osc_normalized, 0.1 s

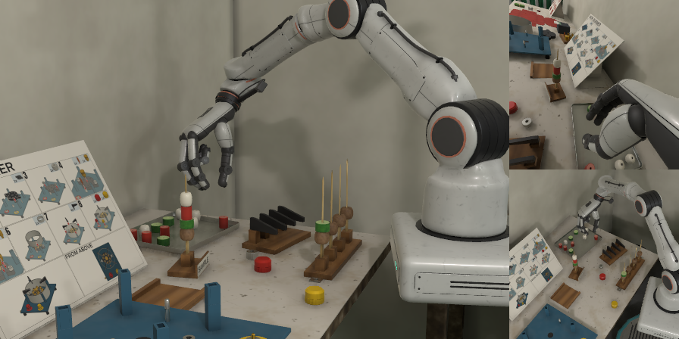R 593 -323 141, -17 22 -96, 81 59 -1, 29, tips 21 41 177, 34 91 178, 9 92 178, -14 57 94, -30 56 84. Base. Camera 278 1291 522, 13 -97 -21, -99 -13 0

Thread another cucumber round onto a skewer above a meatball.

[0.129, -0.009, -0.070, -0.004, -0.002, -0.063, 0.57, 0.000, 0.000, 0.000, 0.000, 0.000, 0.000, 0.000, 0.000, 0.000, 0.000, 0.000, 0.000, 0.000, 0.000, 0.000, 0.000, 0.000, 0.000]
